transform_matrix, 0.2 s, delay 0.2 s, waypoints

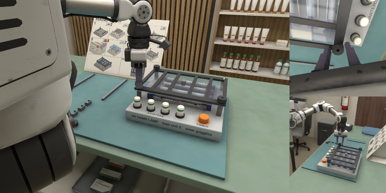R 709 54 116, 0 0 -100, -93 -37 0, 35. Base. Camera 145 -184 394, 82 32 -48, 36 -93 1
matrix: 0.368 -0.930 0.002 0.709 -0.930 -0.368 0.001 0.054 0.000 -0.002 -1.000 0.116; gripper: 0.035
base: 0.000 0.000 0.000

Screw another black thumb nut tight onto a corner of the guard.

matrix: 0.385 -0.923 0.002 0.709 -0.923 -0.385 0.001 0.055 0.000 -0.002 -1.000 0.116; gripper: 0.028
base: 0.000 0.000 0.001
